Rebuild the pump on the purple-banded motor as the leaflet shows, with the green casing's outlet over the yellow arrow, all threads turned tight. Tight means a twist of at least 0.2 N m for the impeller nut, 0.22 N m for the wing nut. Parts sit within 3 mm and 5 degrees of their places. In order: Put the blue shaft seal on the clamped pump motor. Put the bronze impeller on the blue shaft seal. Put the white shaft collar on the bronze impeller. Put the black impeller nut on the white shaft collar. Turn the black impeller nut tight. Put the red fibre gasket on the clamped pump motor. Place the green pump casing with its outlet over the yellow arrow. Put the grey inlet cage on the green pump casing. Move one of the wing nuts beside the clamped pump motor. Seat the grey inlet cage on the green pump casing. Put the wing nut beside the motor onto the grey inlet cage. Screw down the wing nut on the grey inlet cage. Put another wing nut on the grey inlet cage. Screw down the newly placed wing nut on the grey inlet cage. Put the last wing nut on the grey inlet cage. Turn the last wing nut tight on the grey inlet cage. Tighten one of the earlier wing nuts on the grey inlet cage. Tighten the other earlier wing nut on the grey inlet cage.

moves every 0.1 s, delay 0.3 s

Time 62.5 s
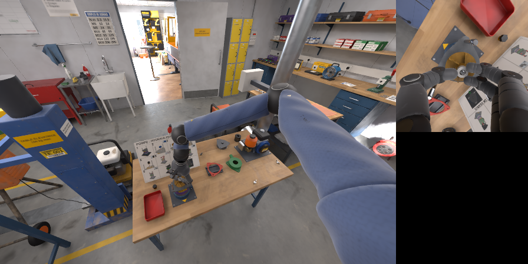C538 R470682358489599504416489553013t500480658i515517660m485514660e577557369

Rt500497500i500503500m500503500
Rt500495500i500504500m500505500
Rt500495500i500506500m500508500
Rt500497500m500507500
hold
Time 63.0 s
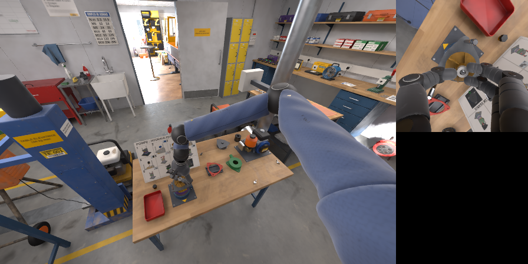C538 R471682358489599504416489553016t500478658i515518660m485516660e577557369

hold
Rm500501500
hold
hold
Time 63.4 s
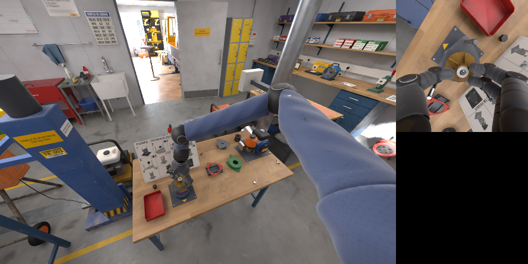C538 R470682358489599504416489553028t500474658i515524660m485524660e577557369

hold
R499490499
R499480499
R499472499e504481499
R499470499e504477499
R499474499500500500500e503482498
R498482499e505489499
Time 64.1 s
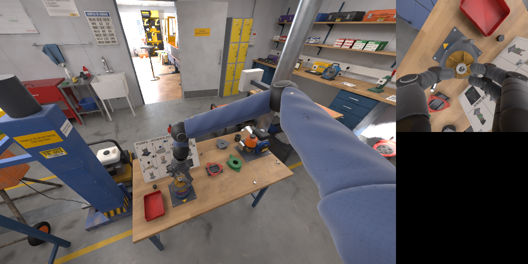C538 R470677358489599504416488553028t500474658i515524660m485524660e578554368

R499491499
hold
hold
hold
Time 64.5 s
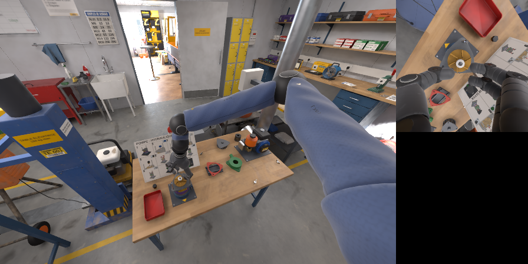C538 R470667358489599504416488553028t500474658i515524660m485524660e579546368

Rt500500501i500501500
Rt500493508i500508507m500508507
Rt500474519i500528518m500528518
Rt500456519i500550518m500551518
Rt500448509i500554509m500554509
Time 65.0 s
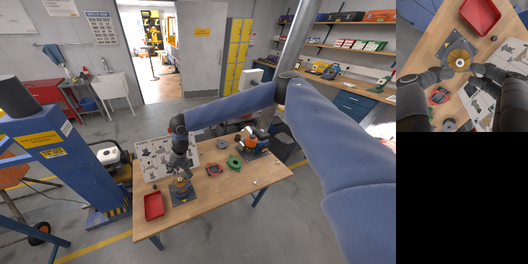C538 R470668358489599504416488553028t500474658i515524660m485524660e579546368

Rt500462500m500536500
Rt500479497i500517497m500517497
Rt500492498m500506499
hold
